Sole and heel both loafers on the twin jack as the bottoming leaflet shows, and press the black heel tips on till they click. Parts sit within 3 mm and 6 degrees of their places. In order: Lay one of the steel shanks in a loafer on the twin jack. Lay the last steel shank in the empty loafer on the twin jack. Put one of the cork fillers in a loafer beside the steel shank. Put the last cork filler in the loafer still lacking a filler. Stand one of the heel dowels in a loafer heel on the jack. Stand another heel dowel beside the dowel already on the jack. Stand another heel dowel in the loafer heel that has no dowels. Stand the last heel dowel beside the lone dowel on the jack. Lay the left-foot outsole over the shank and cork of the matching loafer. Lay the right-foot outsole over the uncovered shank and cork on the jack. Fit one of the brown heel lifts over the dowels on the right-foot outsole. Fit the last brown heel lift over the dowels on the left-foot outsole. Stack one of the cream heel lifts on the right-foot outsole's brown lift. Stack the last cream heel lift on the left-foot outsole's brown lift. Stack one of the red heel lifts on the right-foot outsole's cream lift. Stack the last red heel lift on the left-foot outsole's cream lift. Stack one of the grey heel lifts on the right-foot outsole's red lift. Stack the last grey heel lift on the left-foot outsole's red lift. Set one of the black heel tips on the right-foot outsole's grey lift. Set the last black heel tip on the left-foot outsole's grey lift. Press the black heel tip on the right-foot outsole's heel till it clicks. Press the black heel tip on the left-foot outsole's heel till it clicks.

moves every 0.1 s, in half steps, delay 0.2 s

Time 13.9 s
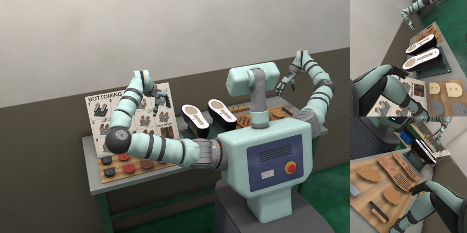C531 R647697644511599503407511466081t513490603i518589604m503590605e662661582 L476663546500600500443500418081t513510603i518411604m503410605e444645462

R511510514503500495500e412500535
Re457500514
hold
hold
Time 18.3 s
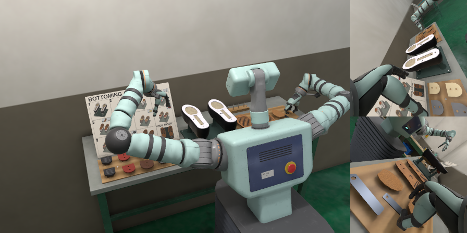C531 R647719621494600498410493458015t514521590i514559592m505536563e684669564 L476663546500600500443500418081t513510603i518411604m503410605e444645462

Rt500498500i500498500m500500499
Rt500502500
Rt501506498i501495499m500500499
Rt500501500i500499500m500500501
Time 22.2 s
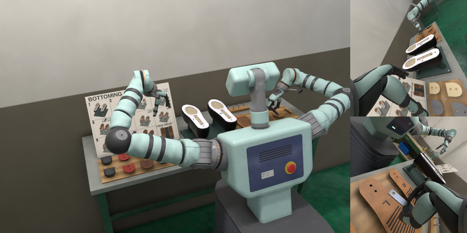C531 R613701606496600498409496459005t515526591i515550592m505537554e683665565 L476663546500600500443500418081t513510603i518411604m503410605e444645462

R410460459
R410460459501502502500
R410460459501502502500
R410462459
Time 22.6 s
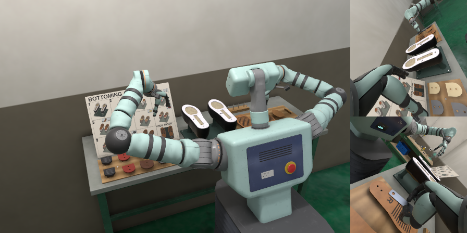C531 R594693598497600499408497461005t515526591i515550592m505537554e675668573 L475663546500600500443500418081t513510603i518411604m503410605e444645462

R410462459500502500500
R410464459
R409468460501502502500
R408476459
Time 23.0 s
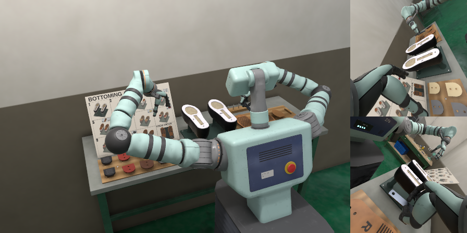C531 R574686589499600499408498462005t515526591i515550592m505537554e661668584 L475663546500600500443500418081t513510603i518411604m503410605e444645462

R406482457500502500500
R405488456
R405494456501502502500
R405496456501502502500
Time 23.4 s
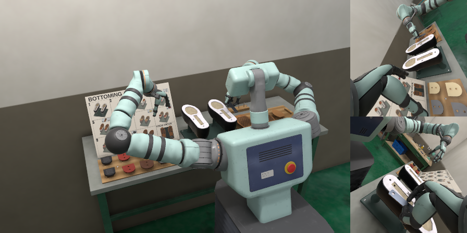C531 R554682580500600499407499463005t515526591i515550592m505537554e641667591 L475663546500600500443500418081t513510603i518411604m503410605e444645462

R406496457500502500500
R406498457500502500500
R408498459501502502500
R417498461501502502500
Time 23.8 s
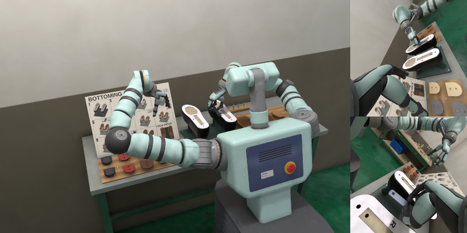C531 R533682572501600499407500464005t515526591i515550592m505537554e620665593 L475663546500600500443500418081t513510603i518411604m503410605e444645462

R432500467501502502500
R456506477
R477510488
R493508495
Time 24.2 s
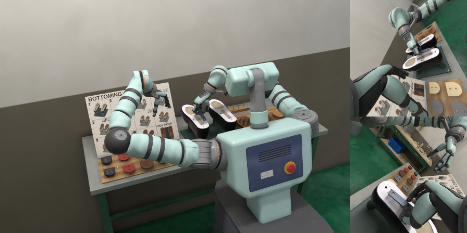C531 R518683565501600500406501465005t515526591i515550592m505537554e605663591 L475663546500600500443500418081t513510603i518411604m503410605e444645462

hold
R502498499
hold
hold
hold
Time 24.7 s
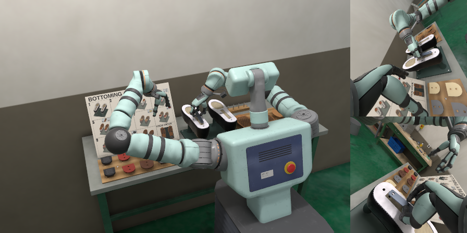C531 R516684564500600500406500465005t515526591i515550592m505537554e604664591 L475663546500600500443500418081t513510603i518411604m503410605e444645462

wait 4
R504496499
hold
hold
hold
R504506502
R503514503
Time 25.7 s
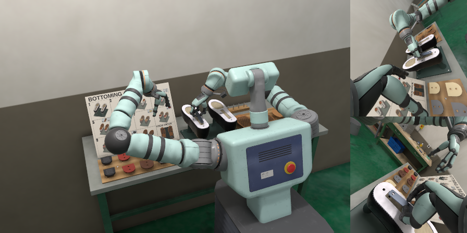C531 R517684565500600500406500465005t515526591i515550592m505537554e605664591 L475663546500600500443500418081t513510603i518411604m503410605e444645462

R503516500
R504512499
R504510499
R503506497
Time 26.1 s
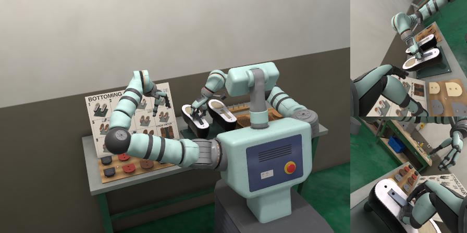C531 R517688565500600500406500465005t515526591i515550592m505537554e605666591 L475663546500600500443500418081t513510603i518411604m503410605e444645462

R502502496
R503498495
hold
hold
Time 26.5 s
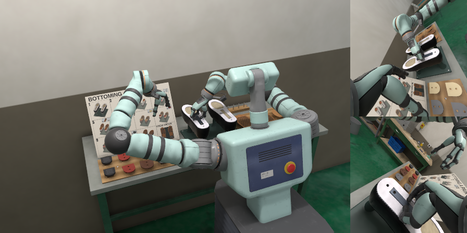C531 R517689565500600500406500465005t515526591i515550592m505537554e605667591 L475663546500600500443500418081t513510603i518411604m503410605e444645462

Rt500504498m500500499
Rt500501499i500498499
Rt500499500i500501500m500500501
Rt500498500i500502500m500500501
Ri500503500
Rt500496500i500505500m500500502
Rt500499500m500499504
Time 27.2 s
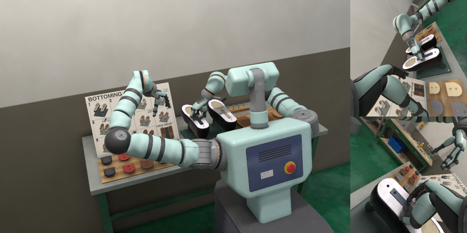C531 R517689564500600500406500465007t515525591i515551592m505537554e605667591 L475663546500600500443500418081t513510603i518411604m503410605e444645462

Rm500499506
R502498499i499501499m500500505
R500498500m500500504
R499498498500502500500m500500503
